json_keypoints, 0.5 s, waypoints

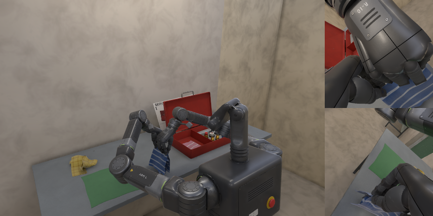R 458 52 156, 0 -1 -100, -1 100 -1, 0, tips 15 39 125, 21 51 126, 4 50 126, -13 47 122, -28 49 109. L 547 53 155, 0 -1 -100, -1 100 -1, 0, tips 14 -38 126, 19 -53 126, 4 -52 127, -13 -47 122, -28 -49 109. Base. Camera -400 632 782, 79 -51 -34, -55 -84 -1
{"right": {"points": [458.0, 53.0, 275.9, 458.2, 41.7, 156.0, 458.0, 61.7, 155.8], "thumb": [14.6, 39.3, 125.3], "index": [20.9, 51.0, 125.7], "middle": [3.9, 50.3, 125.7], "ring": [-12.8, 46.8, 121.6], "little": [-27.9, 48.9, 109.4]}, "left": {"points": [546.8, 53.5, 275.2, 546.5, 62.7, 155.1, 546.7, 42.7, 155.3], "thumb": [14.0, -37.8, 125.9], "index": [18.9, -53.3, 126.4], "middle": [4.1, -51.8, 126.6], "ring": [-12.6, -46.8, 122.0], "little": [-28.0, -48.5, 109.2]}, "base": [0.0, 0.0, 0.000]}

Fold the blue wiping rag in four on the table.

{"right": {"points": [460.1, 48.0, 275.5, 460.0, 37.4, 155.6, 459.8, 57.4, 155.4], "thumb": [17.7, 65.5, 114.6], "index": [19.5, 36.3, 119.8], "middle": [4.7, 43.6, 122.4], "ring": [-12.8, 46.6, 121.5], "little": [-27.8, 49.1, 109.3]}, "left": {"points": [549.0, 48.4, 274.9, 548.6, 58.2, 154.9, 548.9, 38.2, 154.9], "thumb": [18.1, -65.8, 115.1], "index": [19.5, -37.6, 120.6], "middle": [4.6, -43.6, 122.4], "ring": [-12.6, -47.6, 122.0], "little": [-27.9, -49.3, 109.1]}, "base": [72.1, -107.3, 0.009]}
